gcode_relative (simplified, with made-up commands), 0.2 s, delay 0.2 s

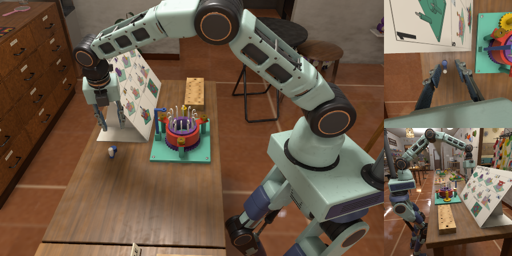R 552 -333 982, -6 -17 -98, -99 11 4, 45. Base. Camera 532 463 1573, -24 -74 -63, -95 30 0

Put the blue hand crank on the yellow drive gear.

G91 G1 X2.8 Y-0.1 Z-13.0 A-0.2 B-0.2 C-1.1 S44.8
